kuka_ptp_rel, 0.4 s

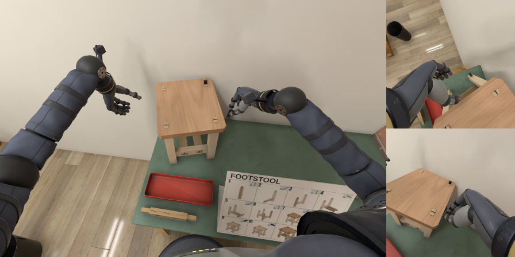R joints 8 48 -10 122 40 -62 42, 516 -256 358, 17 33 -93, 98 -7 16, 0, tips 15 36 124, 16 53 126, 6 45 63, -10 43 56, -22 42 51. L joints 58 19 -50 69 47 -86 119, 673 95 333, 14 -68 -72, -25 -73 64, 58, tips 15 -10 124, 21 -84 125, 4 -83 125, -12 -84 122, -28 -86 110. Torso joints 880. Base. Head -14 54. Camera 122 -18 842, 58 -14 -80, -24 -97 0

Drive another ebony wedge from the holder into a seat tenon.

R: PTP_REL {A1 10.34, A2 -6.25, A3 -6.73, A4 -2.98, A5 -2.31, A6 -10.97, A7 4.78}
R: SET_thumb({thumb_x 0.9, thumb_y -0.1, thumb_z -0.7})
L: PTP_REL {A1 0.01, A2 -0.03, A3 -0.03, A4 0.06, A5 -0.04, A6 -0.05, A7 0.08}
L: GRIP(57.9)
